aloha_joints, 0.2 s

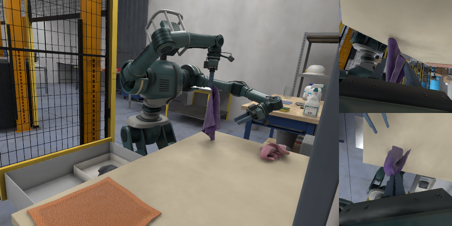R joints 125 5 -89 89 -56 94 -132, 345 62 470, 0 1 -100, 62 -79 0, 3. L joints 81 40 -86 63 -40 104 -105, 459 187 291, -58 -62 -53, 73 -68 -1, 49. Torso joints 377. Base. Camera 1024 -820 568, -72 65 -24, 66 75 8
[1.408, 0.704, -1.500, 1.104, -0.701, 1.816, -1.830, 0.45, 2.175, 0.084, -1.553, 1.550, -0.971, 1.639, -2.311, 0.03, 0.377, 0.000, 0.000, 0.000]

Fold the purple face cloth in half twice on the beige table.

[1.409, 0.704, -1.500, 1.104, -0.702, 1.816, -1.830, 0.45, 2.175, 0.084, -1.553, 1.550, -0.972, 1.639, -2.312, 0.00, 0.377, 0.000, 0.000, 0.000]
